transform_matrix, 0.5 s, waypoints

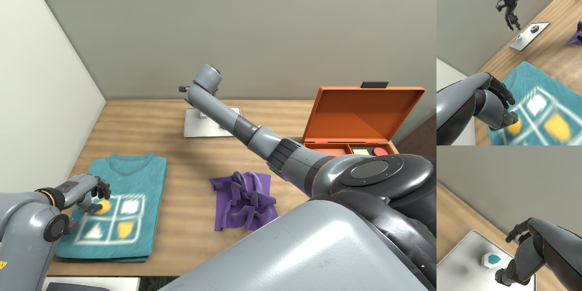R 699 -289 91, 2 -1 -100, 89 -45 2, 38, tips 17 9 124, 27 83 125, 6 44 75, -13 40 66. L 438 165 127, -2 1 -100, -81 58 2, 14, tips 17 -31 124, 25 -62 125, 6 -62 125, -14 -63 121. Base. Camera 115 -34 655, 51 -28 -81, -47 -88 0
right matrix: 0.452 0.892 0.020 0.699 0.892 -0.452 -0.007 -0.289 0.002 0.021 -1.000 0.091; gripper: 0.038; thumb: 0.017 0.009 0.124; index: 0.027 0.083 0.125; middle: 0.006 0.044 0.075; ring: -0.013 0.040 0.066
left matrix: -0.581 -0.814 -0.020 0.438 -0.814 0.581 0.010 0.165 0.003 0.022 -1.000 0.127; gripper: 0.014; thumb: 0.017 -0.031 0.124; index: 0.025 -0.062 0.125; middle: 0.006 -0.062 0.125; ring: -0.014 -0.063 0.121
base: 0.000 0.000 0.000

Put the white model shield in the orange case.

right matrix: 0.435 0.900 0.031 0.705 0.900 -0.435 -0.003 -0.286 0.010 0.029 -1.000 0.091; gripper: 0.039; middle: 0.006 0.043 0.074
left matrix: -0.581 -0.814 -0.020 0.437 -0.814 0.581 0.010 0.165 0.004 0.022 -1.000 0.127; index: 0.025 -0.062 0.124; middle: 0.006 -0.061 0.124
